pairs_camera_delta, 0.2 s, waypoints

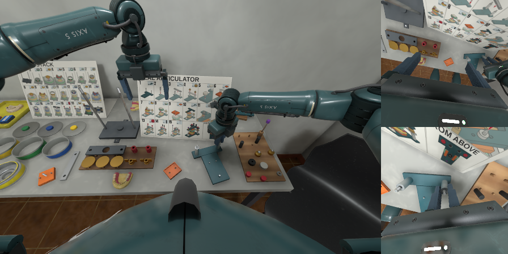R 121 60 588, 0 68 73, 82 -42 40, 17. L -140 -104 460, 0 69 73, 100 -2 2, 110. Base. Head -2 47. Camera 533, 0 -69 -73

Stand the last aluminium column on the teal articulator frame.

R: position x=+0 y=+3 z=+4 rotation rx=+0.1 ry=+0.0 rz=+0.0 grip=-4 | L: position x=+0 y=+0 z=+0 | base forward=+1 left=+0 turn_left=+0.0
